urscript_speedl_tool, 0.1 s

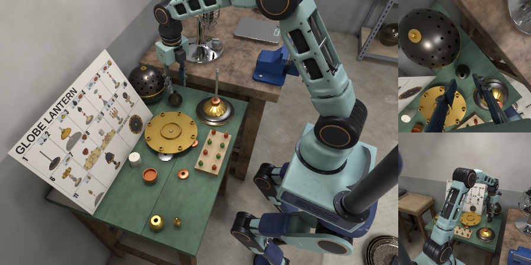R -88 692 762, 1 100 -1, 75 0 67, 48. Camera 799, 0 79 61, 100 0 0

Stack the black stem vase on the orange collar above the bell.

speedl(in_tool([0.024, -0.018, 0.002, 0.00, 0.00, 0.00]), a=5)
rq_move(167)
